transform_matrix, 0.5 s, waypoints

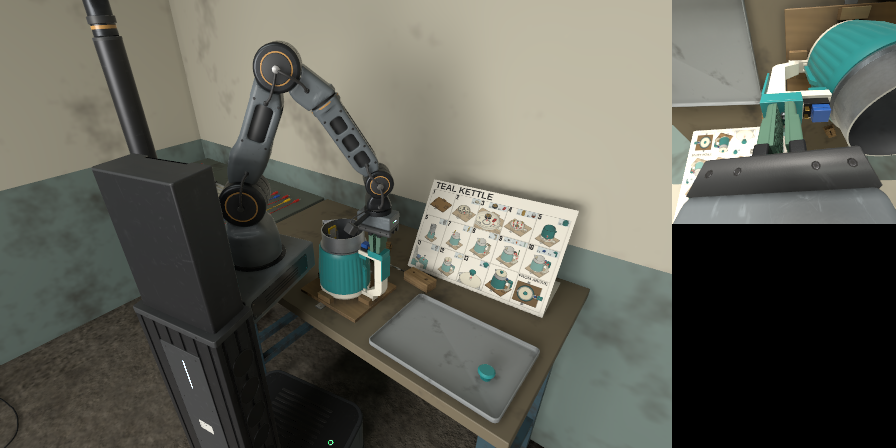R 229 -279 209, 0 0 -100, 12 99 0, 7. Base. Camera -554 -617 736, 76 45 -47, 48 -87 -6
matrix: -0.993 0.115 0.001 0.229 0.115 0.993 0.001 -0.279 0.000 0.001 -1.000 0.209; gripper: 0.007
base: 0.000 0.000 0.000

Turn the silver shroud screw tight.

matrix: -0.997 0.081 0.001 0.229 0.081 0.997 0.001 -0.279 0.000 0.001 -1.000 0.209; gripper: 0.022
